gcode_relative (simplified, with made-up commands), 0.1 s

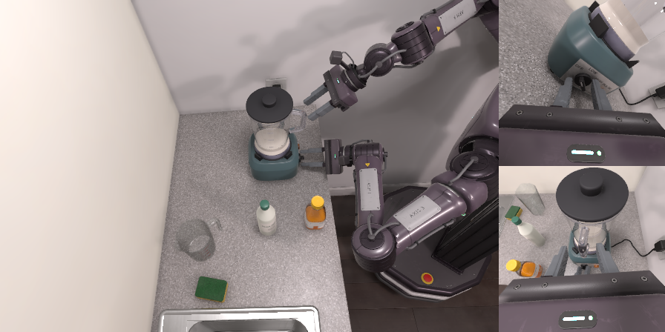R 497 297 277, 51 55 -66, 73 -68 0, 47. L 497 309 42, 84 44 -30, 53 -61 59, 31. Camera 183 831 977, 40 -35 -85, -76 -64 -10

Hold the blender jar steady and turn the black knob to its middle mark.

T1 G91 G1 X0.4 Y-0.2 Z-1.3
T2 G91 G1 X-0.1 Y-0.4 Z0.2
